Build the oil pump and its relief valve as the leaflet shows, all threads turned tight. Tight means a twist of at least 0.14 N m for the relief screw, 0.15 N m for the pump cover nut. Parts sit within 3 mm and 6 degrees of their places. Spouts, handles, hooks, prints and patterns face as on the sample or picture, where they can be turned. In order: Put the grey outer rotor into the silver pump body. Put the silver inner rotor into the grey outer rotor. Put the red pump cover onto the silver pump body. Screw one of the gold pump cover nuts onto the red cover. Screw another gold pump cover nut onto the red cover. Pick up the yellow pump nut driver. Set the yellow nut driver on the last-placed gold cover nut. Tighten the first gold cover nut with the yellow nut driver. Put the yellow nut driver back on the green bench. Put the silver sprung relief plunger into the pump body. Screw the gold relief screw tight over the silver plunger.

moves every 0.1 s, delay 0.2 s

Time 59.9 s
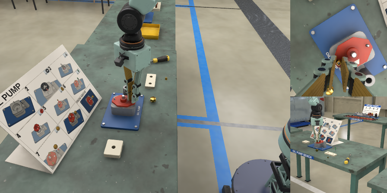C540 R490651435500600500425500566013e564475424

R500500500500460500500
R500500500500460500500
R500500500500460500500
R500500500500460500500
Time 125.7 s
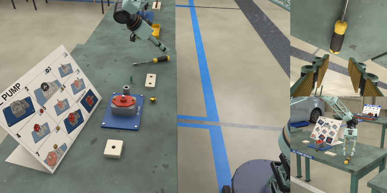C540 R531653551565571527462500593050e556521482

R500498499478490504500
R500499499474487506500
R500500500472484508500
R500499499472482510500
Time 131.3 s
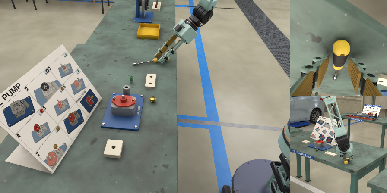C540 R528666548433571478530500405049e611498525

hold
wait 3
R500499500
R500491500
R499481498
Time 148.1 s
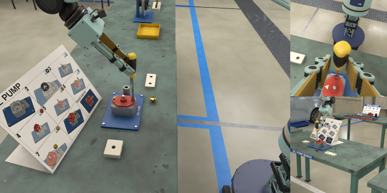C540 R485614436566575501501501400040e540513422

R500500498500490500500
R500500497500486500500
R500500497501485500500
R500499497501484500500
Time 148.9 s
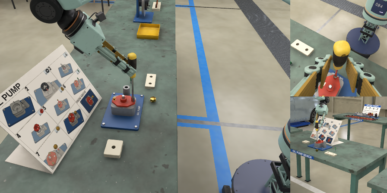C540 R485614434563575521532499405040e541509412

R500499498
R499500501500498500500
hold
hold
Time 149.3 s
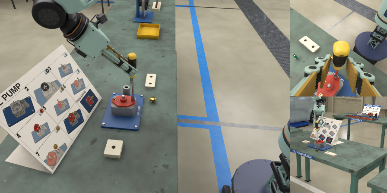C540 R486614433559575530545501411040e544504407

R501500500500501500486
hold
R500500500
hold
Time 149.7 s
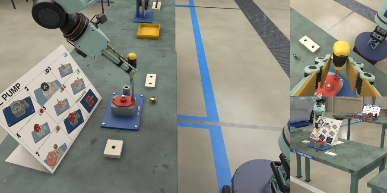C540 R486614433560575530545500410038e544504407

hold
hold
R500500500500503501492
R499500501500508501500
R499500502500512500500
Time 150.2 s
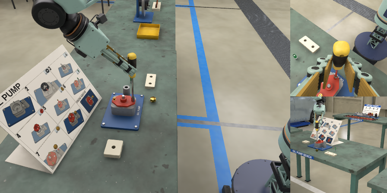C540 R486614433560574530544500410032e544504407

R499500503500513499500
R499500502500511500500
hold
hold
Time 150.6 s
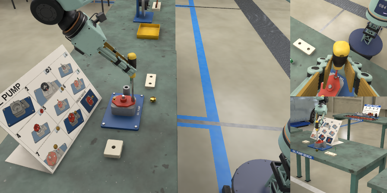C540 R485614434563574521531500405032e542508412

hold
hold
R499500502500509500500
R499500503500516500500
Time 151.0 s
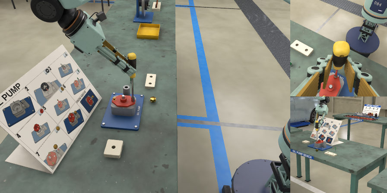C540 R485614434564575518527501404031e542508413

R499500503500513499500
hold
hold
hold
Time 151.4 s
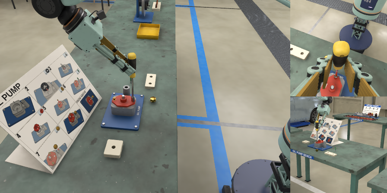C540 R485614435566575509514500401032e540512418

R500500500500497500500
R500499499500494500500
R500498499500495500500
R500496500
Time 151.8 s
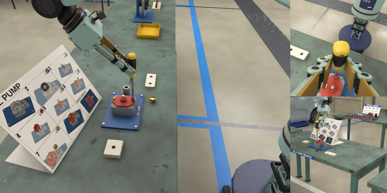C540 R485614435566575510515500401032e540511417

R500494500
R500492500
R500490500
R500489500
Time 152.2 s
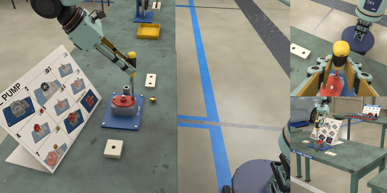C540 R485612434565575513519500402032e541510416

R502488504
R504490511499501500500
R510498528493502500500
R516507543485503501500
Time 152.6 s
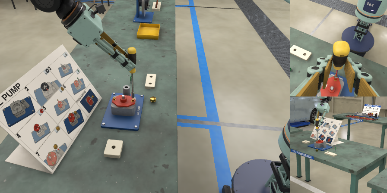C540 R485608435565575513519501402032e542507416

R518512548477504505500
R516513544472503509500
R514513541472502513500
R513513538474502516500
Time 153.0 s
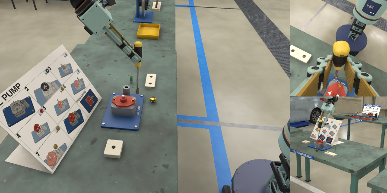C540 R492610451563577496516481403032e547503433

R514512537476503518500
R514512538478504519500
R513511539481505520500
R513511538484507521500
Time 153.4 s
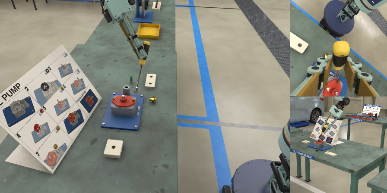C540 R498616467545581461522448417032e558496459

R513512537487508522500
R514512538489508522500
R514512538492508522500
R514512538495509521500
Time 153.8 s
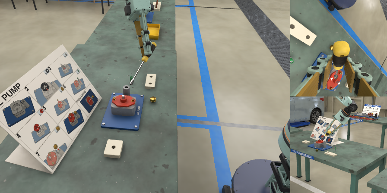C540 R504621484515577438534437430032e574491482

R514512538498510520500
R513512538500511520500
R513512538503510518500
R514512538505510517500
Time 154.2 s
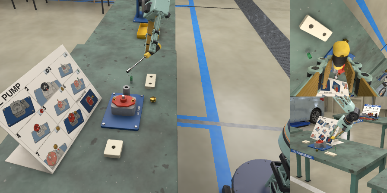C540 R510627500481570431545443431032e590488499

R514512537507510515500
R514512538509511513500
R513513538512510511500
R514514537513509509500
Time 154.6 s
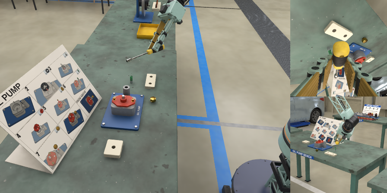C540 R517632517452564440546460421032e604486510

R513517535514508507500
R512521534515507505500
R512530533514506502500
R512539532512506500500
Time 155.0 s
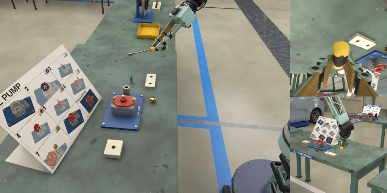C540 R523639534435565460538483409032e613484515

R508543523508504499500
R504539512
R500530504501501499500
R499519500
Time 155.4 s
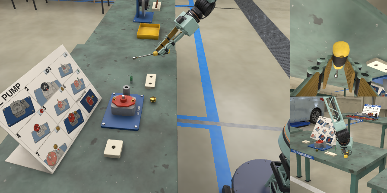C540 R528655547431568476532499405032e615492522

R499508499
R500502499
hold
R500500499500500500500
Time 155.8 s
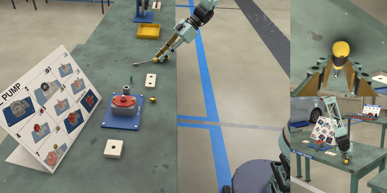C540 R528664548431569477531500405032e612499526

hold
R500500500
R500501500
R500502500
R500503500
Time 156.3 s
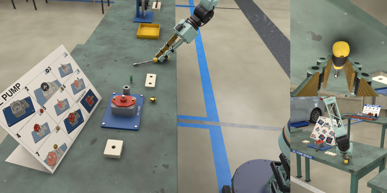C540 R528664548431569478531500405032e612498526

R500503500
hold
hold
R500500500500500499490
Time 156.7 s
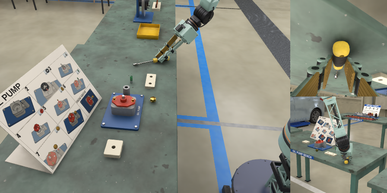C540 R528665548431569477531500405032e612499526

hold
hold
hold
hold
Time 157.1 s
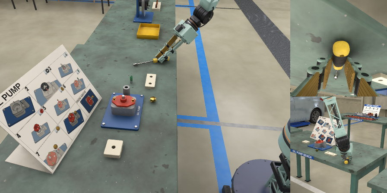C540 R528666548432569477531499405032e612499526

R500500500500500500514
hold
hold
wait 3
R499496500
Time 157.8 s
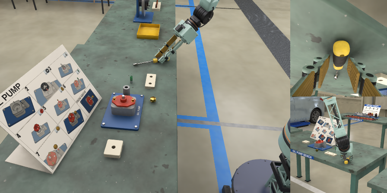C540 R528665548432569477531499405046e612499526

R499488499
R498475496
R494461491500499499500
R488457483499497495500
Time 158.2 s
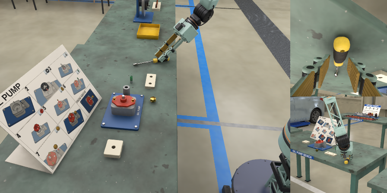C540 R528663548431569477531499405046e612498525

R481464475496495490500
R476476469495494486500
R475487465496494483500
R474494463498495482500
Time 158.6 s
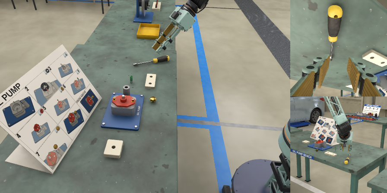C540 R522645539440575472535493406046e611484514

R473499464501496482500
R472501463504497482500
R472501463507499482500
R473502463509500483500
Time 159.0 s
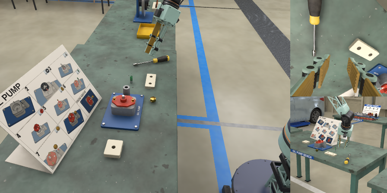C540 R510643523464587467537481409046e598480499

R473502462512501484500
R473503463514502486500
R473503464515502489500
R475505466514502491500
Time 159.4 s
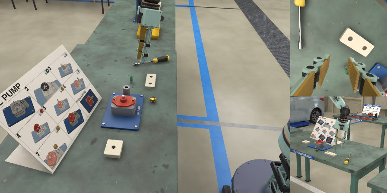C540 R498644507488597480532485407046e582480480

R477508468511501494500
R483511475507499497500
R490512486
R496508494
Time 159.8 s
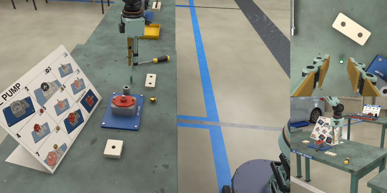C540 R487646493500600498530498405046e569483460

R499504498500500501500
hold
hold
hold
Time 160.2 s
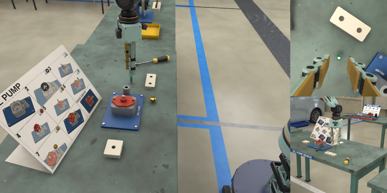C540 R485649490500600500530500405046e565485457

hold
R501504500500500500486
R502509500
R501515500
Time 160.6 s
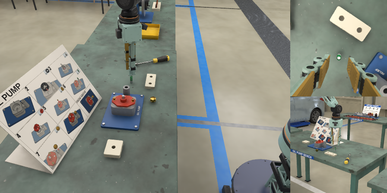C540 R485650490500600500530500405046e565485457

R501518501
R500515501
R500509500
hold
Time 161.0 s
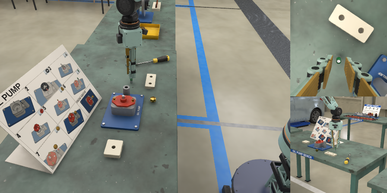C540 R486656490500600500530500405032e563488458

hold
R500500500
hold
R500501500500500500468
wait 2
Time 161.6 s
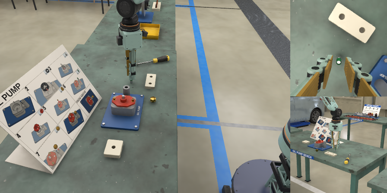C540 R486658490500600500530500405032e562490458

hold
hold
hold
R500498500
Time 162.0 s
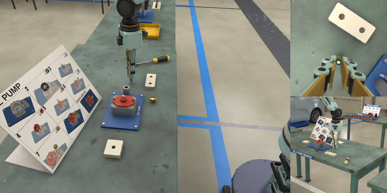C540 R486658490500600500530500405012e562490458

R500492500
R500482498500499500500
R499469491500493500500
R498459481500484499500
